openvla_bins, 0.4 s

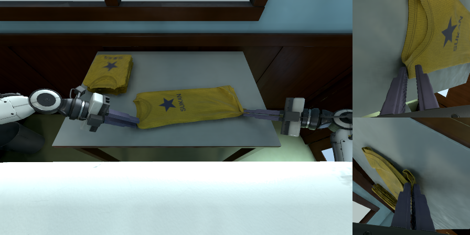R 298 -19 548, -76 -12 64, -12 99 4, 3. L -168 20 526, 72 24 65, 60 -70 -39, 16. Base. Head 0 60. Camera 1256, 0 -50 -87

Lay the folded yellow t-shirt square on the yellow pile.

131 128 126 128 128 128 37 125 127 125 129 128 128 36 128 128 128 128 128
